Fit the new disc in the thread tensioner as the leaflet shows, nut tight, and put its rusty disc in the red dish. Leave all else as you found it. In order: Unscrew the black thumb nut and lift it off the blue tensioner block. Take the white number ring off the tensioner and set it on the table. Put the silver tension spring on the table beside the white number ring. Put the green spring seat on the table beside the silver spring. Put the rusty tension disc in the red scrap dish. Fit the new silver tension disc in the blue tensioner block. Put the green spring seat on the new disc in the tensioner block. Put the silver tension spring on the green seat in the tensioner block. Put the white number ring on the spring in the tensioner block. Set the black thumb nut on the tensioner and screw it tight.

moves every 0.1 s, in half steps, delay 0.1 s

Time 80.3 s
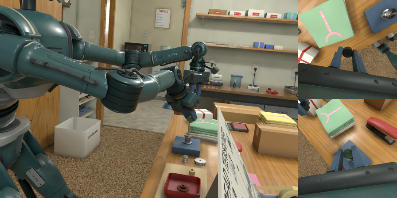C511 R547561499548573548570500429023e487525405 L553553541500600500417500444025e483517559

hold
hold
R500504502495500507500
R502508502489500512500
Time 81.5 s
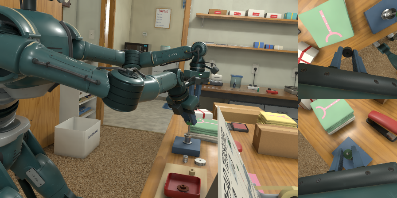C511 R547565499544578544570500429022e488525408 L553553541500600500417500444025e483517559

R498510500510500490500
R498526498508500491500
R498538498505500497500
R498538500
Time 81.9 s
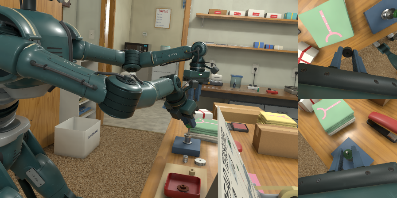C511 R547569499549573548570500429022e486528405 L553553541500600500417500444025e483517559

R498528500
R498514500
R500504500498500500522
hold
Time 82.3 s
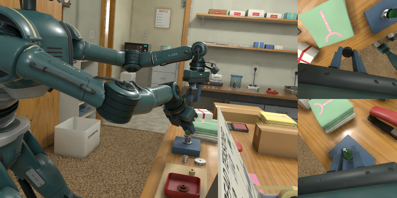C511 R547574499549573549570501429022e485531406 L553553541500600500417500444025e483517559

hold
hold
hold
R500500500
